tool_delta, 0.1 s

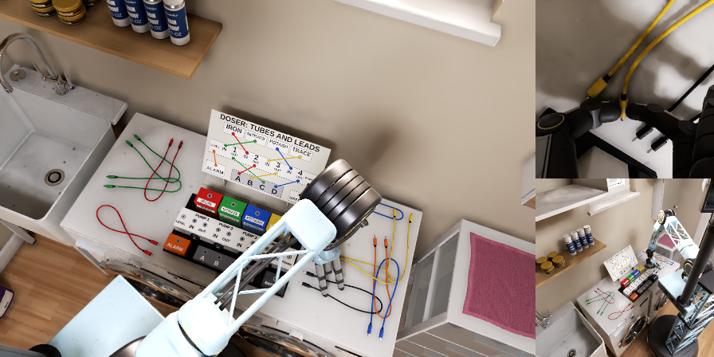R 245 1392 434, 3 100 -8, 37 -9 -93, 4, tips 0 -16 157, 30 115 165, 0 11 159, -30 115 165. Base. Camera 1401, 4 88 48, 100 -5 0

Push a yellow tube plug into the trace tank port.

R500500494500500500496t500505497i500503498m500492496r500502498 B500500500
